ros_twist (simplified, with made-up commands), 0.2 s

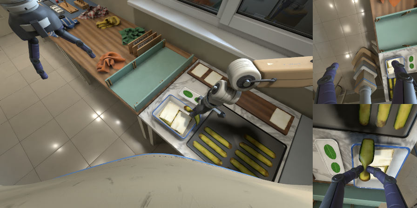R 357 -187 106, 18 16 -97, -77 63 -4, 4, tips 0 -10 146, 0 10 146. L 378 269 397, 0 0 -100, 61 -79 0, 126, tips 0 75 146, 0 -74 147. Base. Head 0 60. Camera 83 -1 663, 50 0 -87, 0 -100 0

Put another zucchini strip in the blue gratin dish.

right_twist: {linear: {x: 0.060, y: 0.077, z: -0.068}, angular: {x: 0.00, y: 0.00, z: 0.00}}
right_gripper: {position: 0.000}
right_thumb: {thumb_x: 0.000, thumb_y: 0.000, thumb_z: 0.000}
right_index: {index_x: 0.000, index_y: 0.000, index_z: 0.000}
left_twist: {linear: {x: 0.001, y: 0.003, z: -0.001}, angular: {x: 0.00, y: 0.00, z: 0.00}}
left_gripper: {position: 0.126}
left_thumb: {thumb_x: 0.000, thumb_y: 0.000, thumb_z: 0.000}
left_index: {index_x: 0.000, index_y: 0.000, index_z: 0.000}
cmd_vel: {linear: {x: 0.000, y: 0.000}, angular: {z: 0.00}}
head: {pan: 0.00, tilt: 0.00}
